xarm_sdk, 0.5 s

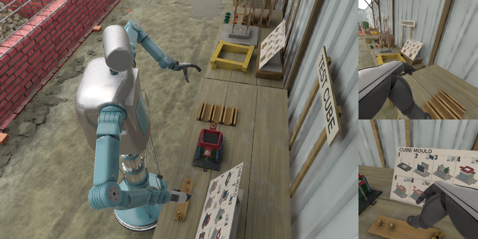R 328 -341 140, 23 58 -78, 93 -37 0, 24, tips 16 20 124, 15 73 125, 6 44 74. L 418 435 275, 63 -44 -64, -58 -82 0, 96, tips 15 26 115, 21 -119 116, 4 -120 117. Base. Camera 329 -1013 1421, -1 68 -73, 100 -1 -2
right.set_servo_cartesian([328.1, -341.0, 140.0, -179.8, -38.4, 67.8])
right.set_gripper_position(208)
right.move_thumb(15.6, 20.0, 124.5)
right.move_index(15.0, 73.3, 125.4)
right.move_middle(6.1, 43.8, 73.8)
left.set_servo_cartesian([417.8, 435.5, 274.8, 179.9, -50.2, -35.3])
left.set_gripper_position(850)
left.move_thumb(15.0, 25.6, 114.9)
left.move_index(21.2, -119.3, 115.8)
left.move_middle(4.4, -119.8, 117.2)
base.move(0.0, 0.0, 0.0)

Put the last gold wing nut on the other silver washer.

right.set_servo_cartesian([320.2, -361.8, 134.1, -179.7, -38.3, 68.6])
right.set_gripper_position(204)
right.move_thumb(15.5, 19.5, 124.5)
right.move_index(14.8, 72.6, 125.3)
right.move_middle(5.9, 43.7, 73.8)
left.set_servo_cartesian([417.9, 435.4, 275.0, 179.9, -50.2, -35.3])
left.move_thumb(15.5, 26.7, 115.0)
left.move_index(21.2, -119.4, 115.7)
left.move_middle(4.4, -119.6, 117.3)
base.move(0.0, 0.2, 0.0)
